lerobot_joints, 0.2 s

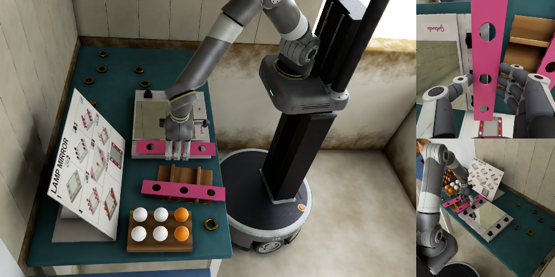R joints -26 38 0 104 -23 50 -60, 543 200 920, -2 -13 -99, 17 98 -13, 51, tips 0 -38 176, 30 36 178, 0 36 178, -30 36 178. Torso joints 812. Base. Camera 731 1059 1923, -23 -64 -73, -97 22 11
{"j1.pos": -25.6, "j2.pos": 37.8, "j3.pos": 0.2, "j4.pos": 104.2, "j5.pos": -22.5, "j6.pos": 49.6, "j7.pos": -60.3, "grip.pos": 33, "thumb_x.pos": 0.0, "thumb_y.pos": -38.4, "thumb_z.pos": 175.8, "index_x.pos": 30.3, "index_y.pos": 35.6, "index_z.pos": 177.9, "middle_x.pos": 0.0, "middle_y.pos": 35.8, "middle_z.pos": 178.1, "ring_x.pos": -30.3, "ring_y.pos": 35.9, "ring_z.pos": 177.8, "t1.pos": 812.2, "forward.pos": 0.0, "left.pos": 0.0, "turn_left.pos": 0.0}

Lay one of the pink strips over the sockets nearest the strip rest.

{"j1.pos": -25.1, "j2.pos": 38.5, "j3.pos": -1.5, "j4.pos": 103.3, "j5.pos": -25.9, "j6.pos": 52.1, "j7.pos": -62.7, "grip.pos": 24, "thumb_x.pos": 0.0, "thumb_y.pos": -27.0, "thumb_z.pos": 173.3, "index_x.pos": 30.3, "index_y.pos": 29.8, "index_z.pos": 176.8, "middle_x.pos": 0.0, "middle_y.pos": 29.3, "middle_z.pos": 177.1, "ring_x.pos": -30.3, "ring_y.pos": 30.2, "ring_z.pos": 176.8, "t1.pos": 812.2, "forward.pos": 0.1, "left.pos": 0.0, "turn_left.pos": 0.0}
